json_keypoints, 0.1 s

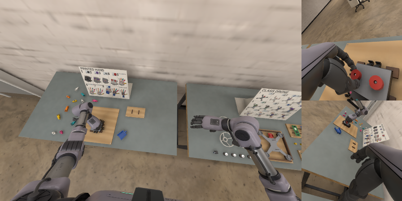R 340 -300 299, 0 0 -100, 18 98 0, 96, tips 15 -12 123, 26 105 124, 5 106 125, -16 106 122, -40 102 103. L 302 473 52, 1 -1 -100, 68 73 0, 12, tips 15 -28 124, 22 -64 125, 5 -45 63, -12 -43 55, -28 -40 50. Base. Camera 218 6 944, 39 4 -92, 11 -99 0
{"right": {"points": [339.9, -300.2, 419.0, 330.1, -356.8, 298.7, 350.4, -242.6, 299.3], "thumb": [15.0, -12.1, 123.0], "index": [25.9, 105.5, 124.4], "middle": [5.0, 106.4, 125.3], "ring": [-16.1, 106.2, 121.7], "little": [-39.7, 102.1, 103.2]}, "left": {"points": [300.9, 474.5, 171.6, 312.8, 484.7, 51.6, 291.2, 461.5, 51.7], "thumb": [15.1, -28.2, 124.3], "index": [22.0, -64.3, 125.3], "middle": [5.0, -45.2, 62.8], "ring": [-11.8, -43.4, 55.4], "little": [-27.7, -39.9, 50.5]}, "base": [0.0, 0.0, 0.000]}

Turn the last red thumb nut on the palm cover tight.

{"right": {"points": [339.6, -300.4, 418.9, 329.7, -356.9, 298.6, 350.1, -242.7, 299.2], "thumb": [15.0, -12.0, 123.1], "index": [25.9, 105.4, 124.4], "middle": [5.0, 106.3, 125.3], "ring": [-16.1, 106.2, 121.8], "little": [-39.7, 102.0, 103.2]}, "left": {"points": [301.9, 473.7, 175.6, 312.0, 485.8, 55.6, 291.7, 460.7, 55.7], "thumb": [15.2, -27.2, 124.3], "index": [22.0, -65.4, 125.3], "middle": [5.0, -44.5, 63.3], "ring": [-11.6, -43.5, 55.5], "little": [-27.3, -39.2, 50.9]}, "base": [0.0, 0.1, 0.000]}
